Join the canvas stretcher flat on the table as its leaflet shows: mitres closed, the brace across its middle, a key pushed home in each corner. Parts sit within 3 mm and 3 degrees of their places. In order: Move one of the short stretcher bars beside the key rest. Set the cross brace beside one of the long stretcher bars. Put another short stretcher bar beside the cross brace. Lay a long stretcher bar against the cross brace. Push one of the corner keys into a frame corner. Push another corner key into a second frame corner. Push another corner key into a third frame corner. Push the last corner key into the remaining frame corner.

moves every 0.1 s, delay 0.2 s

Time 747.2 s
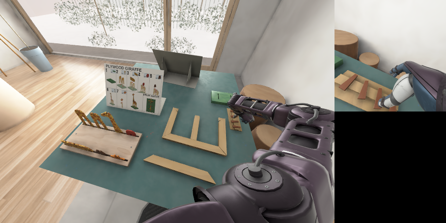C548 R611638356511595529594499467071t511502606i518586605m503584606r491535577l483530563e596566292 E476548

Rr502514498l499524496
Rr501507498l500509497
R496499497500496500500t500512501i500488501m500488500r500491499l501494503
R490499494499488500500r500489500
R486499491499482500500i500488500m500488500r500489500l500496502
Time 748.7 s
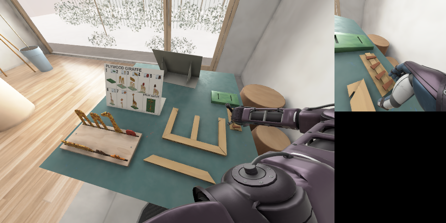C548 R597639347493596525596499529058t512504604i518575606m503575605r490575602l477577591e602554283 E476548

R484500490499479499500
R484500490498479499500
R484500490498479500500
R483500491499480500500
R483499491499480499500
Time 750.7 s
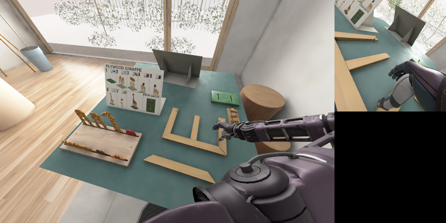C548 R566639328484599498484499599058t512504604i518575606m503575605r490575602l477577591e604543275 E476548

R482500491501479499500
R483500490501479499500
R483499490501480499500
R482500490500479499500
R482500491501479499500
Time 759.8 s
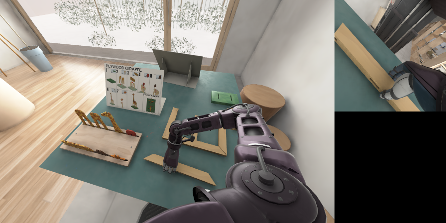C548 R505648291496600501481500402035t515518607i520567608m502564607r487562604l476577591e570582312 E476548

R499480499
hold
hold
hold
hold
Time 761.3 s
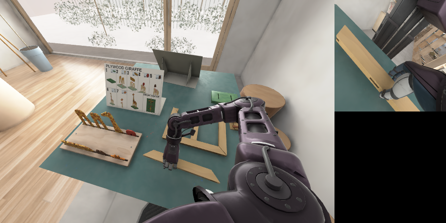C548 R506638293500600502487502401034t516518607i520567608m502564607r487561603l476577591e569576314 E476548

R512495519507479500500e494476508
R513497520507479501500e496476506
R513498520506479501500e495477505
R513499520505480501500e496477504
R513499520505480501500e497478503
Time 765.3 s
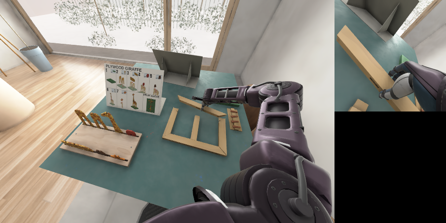C548 R559639380500600498536502593034t516518607i520567608m502564607r487561603l476577591e580558310 E476548

R502521502501487501500e496512502
R499519497
R498511496
hold
hold
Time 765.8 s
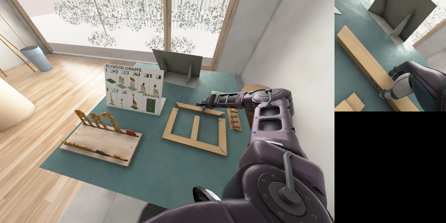C548 R561649382500600500514500599034t516518607i520567608m502564607r487561603l476577591e579564310 E476548

hold
hold
hold
R500498499
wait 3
R499500496500499500500
R498500494
R497500492
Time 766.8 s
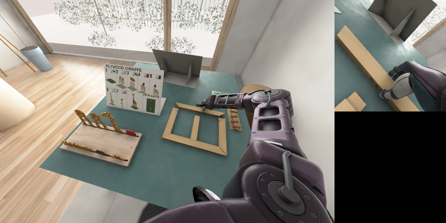C548 R561650382500600500514500599034t516518607i520567608m502564607r487561603l476577591e579565310 E476548

R496500492
R497500493
R498499494
R499499496499500500500
hold
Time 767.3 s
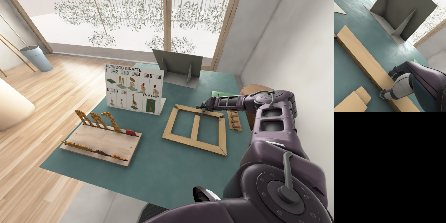C548 R560650379500600500513500599034t516518607i520567608m502564607r487561603l476577591e581565309 E476548

hold
hold
R498499494
R496499490
R496499488
R496499489
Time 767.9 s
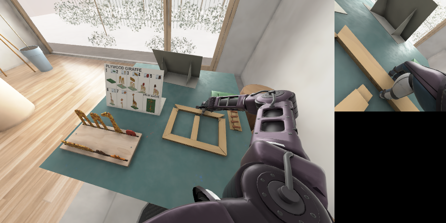C548 R559650378500600499513501599034t516518607i520567608m502564607r487561603l476577591e582564308 E476548

R497499493
hold
R499499499500499500500
hold
hold
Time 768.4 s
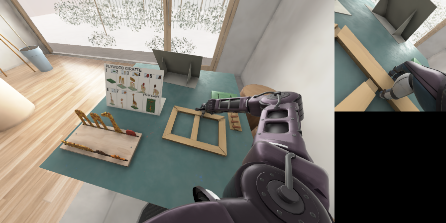C548 R558650375500600499513501599034t516518607i520567608m502564607r487561603l476577591e584564306 E476548

R499499497
R498499495
R498499495
hold
hold
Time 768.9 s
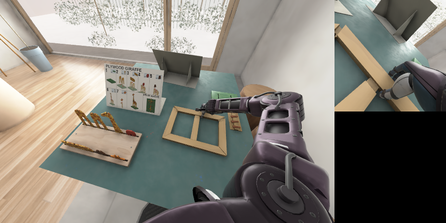C548 R558650374500600499512501599034t516518607i520567608m502564607r487561603l476577591e584564306 E476548

hold
R498499495
R498499491
R498499492501501500500
hold
hold
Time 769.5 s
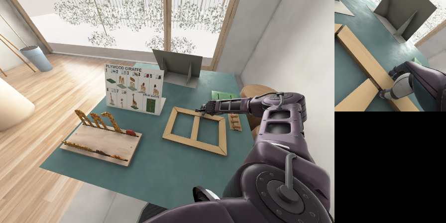C548 R557650372500600499512501599034t516518607i520567608m502564607r487561603l476577591e585564305 E476548

hold
hold
R499499497
R499499496
R499499496
hold
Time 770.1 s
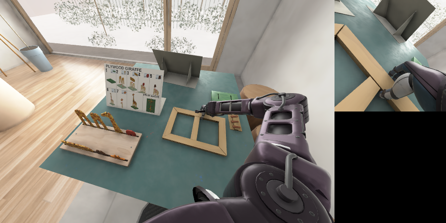C548 R557650371500600500513500599034t516518607i520567608m502564607r487561603l476577591e586564305 E476548

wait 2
Rt494492499i501507500m500510500r499510500
Rt493482497i501511499m500511500r500511500
Rt494479497i501513499m500511500r500512500
Rt497482496i499506499m500505499r500506500
Rt498496498i498500499m501499499r501500499
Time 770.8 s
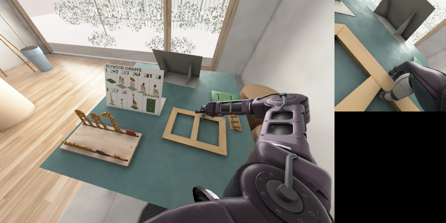C548 R557650370500600500513500599045t512513607i521572608m502570607r487567604l476577591e586564304 E476548

Rt499506499i497501499r502497499
Rt499510501i498500499m501497499r502497499
Rt500508501i499498499
hold
Rt500503500i499497500
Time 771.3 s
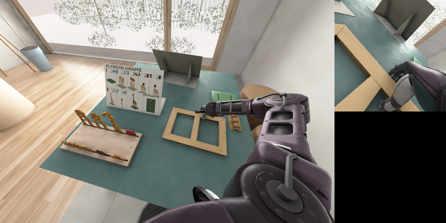C548 R557650370500600500513500599059t508504604i519578606m503573606r489570603l477577591e586564304 E476548

hold
hold
hold
R499489499
R499478499
R500471499
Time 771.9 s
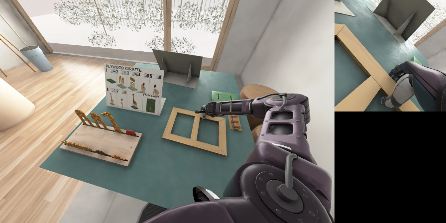C548 R557650370500600500513500599051t508509604i517574606m503572606r489570602l477577591e586564304 E476548

R499472499499499500500
R499481499
hold
hold
hold
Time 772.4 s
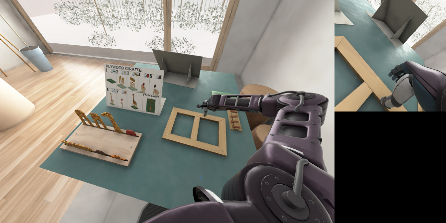C548 R557639370500600499512501599051t508509604i517574606m503572606r489570602l477577591e590560301 E476548

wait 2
Rt500498500i499502500m500496498r500499500
Rt501492501i498507500m501484491r500487496l501494502
Rt503485500i497511499m501468473r501473483l503474499
Rt504487500i496510499m502470466r502466463l506456481
Rt503488498i497507498m501482468r502478459l504464463
Ri498504499r501491471l502482463
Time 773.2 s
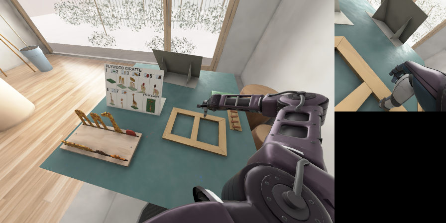C548 R557639370500600499512501599053t509502605i516581606m504554596r490556598l478568593e590560301 E476548

Rt501495499l500498478
Rm500500497r500500496
hold
R499496500l501500498
R499481500
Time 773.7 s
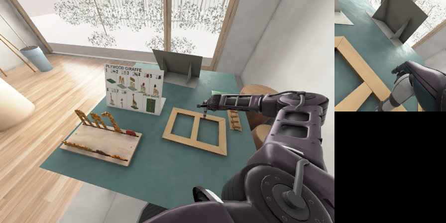C548 R557639370500600499512501599060t513489603i513589604m505536564r491533556l482532553e590560301 E476548

R500465500
R500456499l500500499
R499459498
R499474499
R499490499500500500500l500501499
